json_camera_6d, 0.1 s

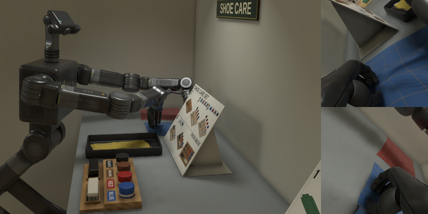R -45 100 1928, 0 96 27, -18 -27 95, 26, tips 16 27 124, 21 67 125, 4 69 125, -13 67 122, -28 69 109. L 144 98 1936, 0 97 24, -18 -23 96, 20, tips 16 -32 123, 21 -66 125, 4 -68 125, -13 -67 122, -28 -69 109. Base. Camera 602, 0 -97 -25
{"right": {"position": [-0.045, 0.100, 1.928], "rotation": [-0.984, 0.044, -0.171, -0.176, -0.267, 0.948], "gripper": 0.026, "thumb": [0.016, 0.027, 0.124], "index": [0.021, 0.067, 0.125], "middle": [0.004, 0.069, 0.125], "ring": [-0.013, 0.067, 0.122], "little": [-0.028, 0.069, 0.109]}, "left": {"position": [0.144, 0.098, 1.936], "rotation": [-0.984, 0.042, -0.174, -0.179, -0.233, 0.956], "gripper": 0.020, "thumb": [0.016, -0.032, 0.123], "index": [0.021, -0.066, 0.125], "middle": [0.004, -0.068, 0.125], "ring": [-0.013, -0.067, 0.122], "little": [-0.028, -0.069, 0.109]}, "base": [0.000, 0.000, 0.000]}

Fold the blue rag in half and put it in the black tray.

{"right": {"position": [-0.046, 0.099, 1.931], "rotation": [-0.984, 0.044, -0.172, -0.177, -0.271, 0.946], "gripper": 0.004, "thumb": [0.017, 0.048, 0.117], "index": [0.021, 0.056, 0.122], "middle": [0.004, 0.062, 0.123], "ring": [-0.013, 0.063, 0.122], "little": [-0.028, 0.065, 0.109]}, "left": {"position": [0.144, 0.098, 1.933], "rotation": [-0.984, 0.042, -0.174, -0.179, -0.232, 0.956], "gripper": 0.023, "thumb": [0.015, -0.027, 0.125], "index": [0.021, -0.067, 0.126], "middle": [0.004, -0.068, 0.125], "ring": [-0.013, -0.066, 0.122], "little": [-0.027, -0.069, 0.109]}, "base": [0.000, 0.000, 0.000]}
